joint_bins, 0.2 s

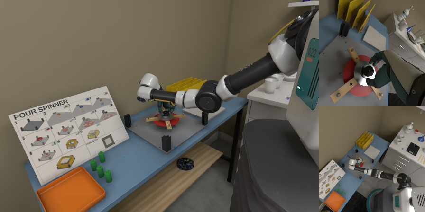R joints 41 18 46 -21 -105 112, 465 -512 101, 0 0 -100, -63 -78 0, 45, tips 11 16 124, 25 75 125, 7 77 125, -10 42 59, -22 41 53. Torso joints 442. Base. Camera 229 357 573, 27 -86 -44, -96 -28 -5

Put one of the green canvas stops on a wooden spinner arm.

128 128 132 128 124 126 118 129 129 128 128 128 128 128 128 128 128 127 131 128 127 130 128 128 128 128
